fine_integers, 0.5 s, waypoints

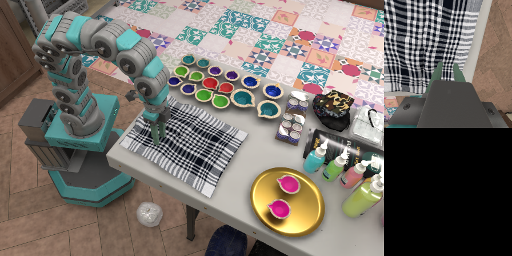R 466 -223 59, 2 -12 -99, -35 -93 10, 26. Camera 642 -753 856, -8 59 -80, 99 14 0
46556,-22339,5855,29806,-5305,654,2614

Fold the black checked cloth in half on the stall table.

40384,-25455,5844,30894,-5478,-19,2614
